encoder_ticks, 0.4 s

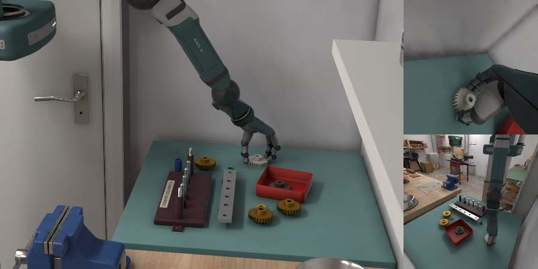R joints -25 94 54 -4 0, 667 294 15, 0 0 -100, 91 41 0, 48, tips 15 12 125, 21 75 125, 4 75 126. Torso joints 936. Camera 639 -1455 775, -7 93 -37, 100 9 3
1768,3112,2657,2001,2050,48,15,12,125,21,75,125,4,75,126,936

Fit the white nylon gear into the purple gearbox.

1775,2964,2852,1954,2047,33,16,26,123,21,66,124,4,70,125,936
